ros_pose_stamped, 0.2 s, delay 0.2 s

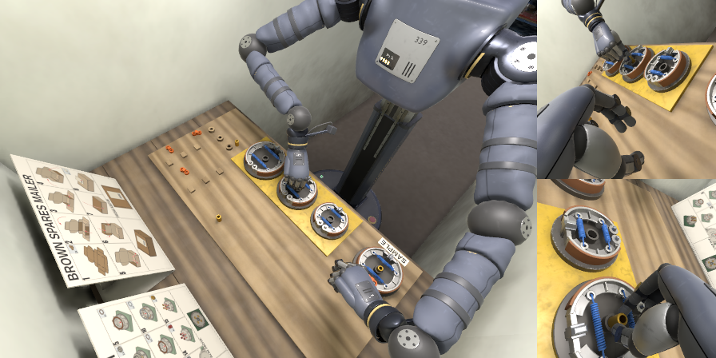R 406 -26 72, 0 0 -100, 64 77 0, 4, tips 15 32 124, 16 58 125, 7 45 63, -10 43 56, -22 42 51. L 565 272 144, 1 -24 -97, 44 87 -21, 31, tips 15 -24 124, 24 -70 125, 7 -70 126, -10 -40 66, -22 -39 60. Base. Camera 806 239 800, -39 -40 -83, -75 66 3
right_pose: {position: {x: 0.4064, y: -0.0260, z: 0.0721}, orientation: {x: -0.339, y: -0.941, z: -0.002, w: 0.000}}
right_gripper: {position: 0.0042}
right_thumb: {thumb_x: 0.0151, thumb_y: 0.0323, thumb_z: 0.1235}
right_index: {index_x: 0.0159, index_y: 0.0577, index_z: 0.1251}
right_middle: {middle_x: 0.0070, middle_y: 0.0454, middle_z: 0.0630}
right_ring: {ring_x: -0.0101, ring_y: 0.0432, ring_z: 0.0556}
right_little: {little_x: -0.0220, little_y: 0.0421, little_z: 0.0511}
left_pose: {position: {x: 0.5648, y: 0.2724, z: 0.1442}, orientation: {x: 0.224, y: 0.967, z: -0.117, w: 0.035}}
left_gripper: {position: 0.0313}
left_thumb: {thumb_x: 0.0154, thumb_y: -0.0236, thumb_z: 0.1243}
left_index: {index_x: 0.0237, index_y: -0.0697, index_z: 0.1253}
left_middle: {middle_x: 0.0068, middle_y: -0.0701, middle_z: 0.1257}
left_ring: {ring_x: -0.0098, ring_y: -0.0402, ring_z: 0.0658}
left_little: {little_x: -0.0216, little_y: -0.0391, little_z: 0.0597}
base: {forward: 0.0000, left: 0.0000, turn_left: 0.000}

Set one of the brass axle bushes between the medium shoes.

right_pose: {position: {x: 0.4058, y: -0.0270, z: 0.0692}, orientation: {x: -0.340, y: -0.941, z: -0.001, w: 0.000}}
right_gripper: {position: 0.0000}
right_thumb: {thumb_x: 0.0163, thumb_y: 0.0458, thumb_z: 0.1189}
right_index: {index_x: 0.0178, index_y: 0.0448, index_z: 0.1200}
right_middle: {middle_x: 0.0069, middle_y: 0.0455, middle_z: 0.0631}
right_ring: {ring_x: -0.0102, ring_y: 0.0435, ring_z: 0.0554}
right_little: {little_x: -0.0216, little_y: 0.0421, little_z: 0.0513}
left_pose: {position: {x: 0.5649, y: 0.2725, z: 0.1441}, orientation: {x: 0.224, y: 0.967, z: -0.117, w: 0.035}}
left_gripper: {position: 0.0312}
left_thumb: {thumb_x: 0.0155, thumb_y: -0.0235, thumb_z: 0.1243}
left_index: {index_x: 0.0236, index_y: -0.0691, index_z: 0.1253}
left_middle: {middle_x: 0.0068, middle_y: -0.0702, middle_z: 0.1256}
left_ring: {ring_x: -0.0098, ring_y: -0.0402, ring_z: 0.0651}
left_little: {little_x: -0.0214, little_y: -0.0391, little_z: 0.0597}
